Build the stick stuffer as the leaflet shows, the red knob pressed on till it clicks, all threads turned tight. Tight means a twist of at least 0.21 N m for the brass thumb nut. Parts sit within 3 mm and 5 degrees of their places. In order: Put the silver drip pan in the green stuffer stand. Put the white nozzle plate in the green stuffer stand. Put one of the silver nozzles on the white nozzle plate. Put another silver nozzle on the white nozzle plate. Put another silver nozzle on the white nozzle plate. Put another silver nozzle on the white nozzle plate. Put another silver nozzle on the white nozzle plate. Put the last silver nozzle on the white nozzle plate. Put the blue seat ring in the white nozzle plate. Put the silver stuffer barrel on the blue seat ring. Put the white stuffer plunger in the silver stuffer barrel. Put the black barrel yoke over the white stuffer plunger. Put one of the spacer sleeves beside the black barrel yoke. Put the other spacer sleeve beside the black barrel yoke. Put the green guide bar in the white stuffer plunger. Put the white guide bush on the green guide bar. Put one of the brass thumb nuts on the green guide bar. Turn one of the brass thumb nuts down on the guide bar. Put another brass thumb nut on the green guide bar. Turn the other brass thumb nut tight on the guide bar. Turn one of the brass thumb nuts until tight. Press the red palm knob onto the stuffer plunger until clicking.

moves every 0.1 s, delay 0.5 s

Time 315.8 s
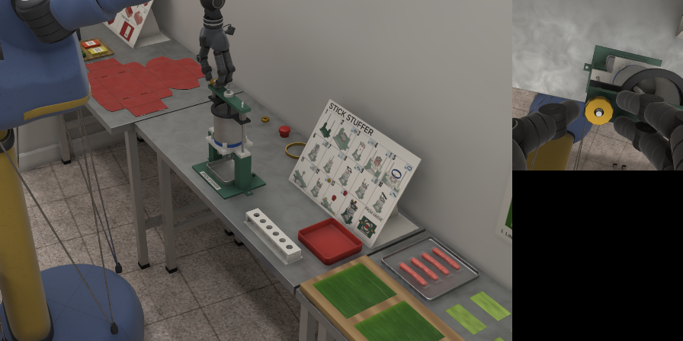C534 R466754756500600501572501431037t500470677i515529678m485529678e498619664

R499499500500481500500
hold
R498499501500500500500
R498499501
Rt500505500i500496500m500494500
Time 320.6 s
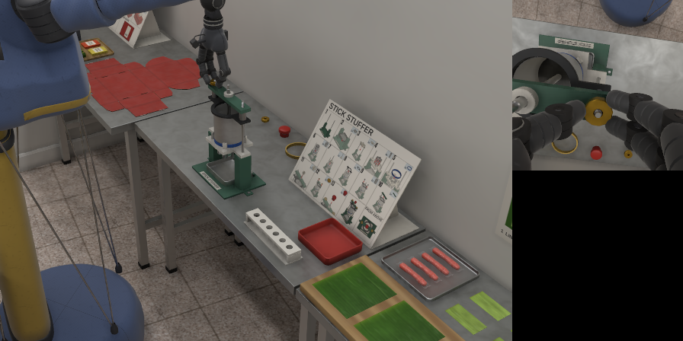C534 R467754755500600501447499585020t500476676i515518678m485520678e501629661

R498498501500548500500
R498498501500541499500
R498498500500524499500
hold
Rt500511496i500493497m500491497
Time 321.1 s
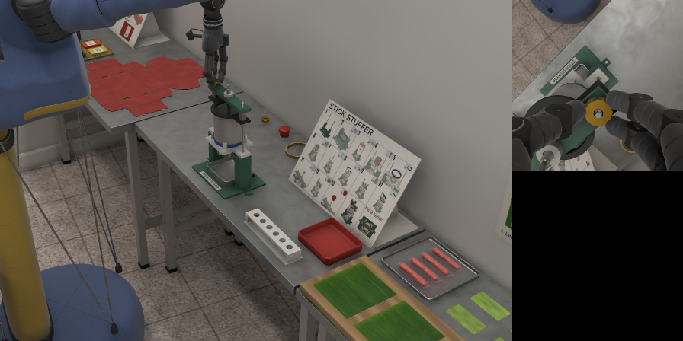C534 R467754755500600501534499594020t500476676i515518678m485520678e502632660

Rt500512495i500492497m500490496
Rt500508497i500494498m500493498
Rt500502500i500498500m500498500
Rt500499500i500501500m500501500
Rt500497500i500502500m500502500
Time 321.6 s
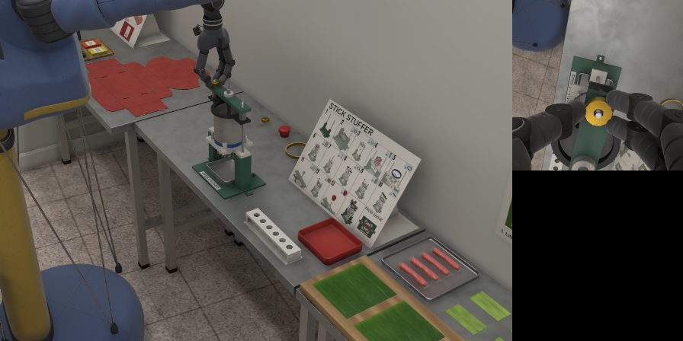C534 R466754755500600501574499568020t500476676i515519678m485520678e503634660

Rt500496499i500503499m500503499
Rt500495500i500506500m500506500
Ri500509500m500508500
Rm500505500
Ri500504500
Rt500499500i500501500
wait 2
